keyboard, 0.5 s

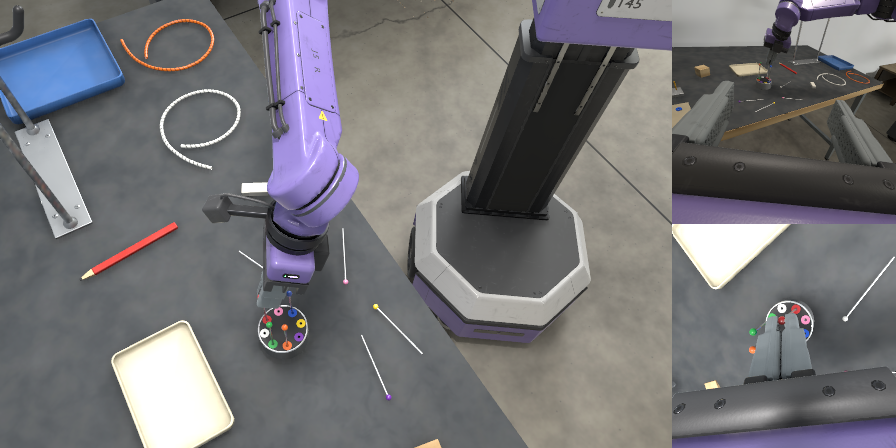R -80 670 293, -29 94 -20, -9 18 98, 6. L 468 511 282, -99 7 10, 10 1 100, 94. Camera 785, 1 86 51, 100 -1 0

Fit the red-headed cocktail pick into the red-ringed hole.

R> d1 f8 x6
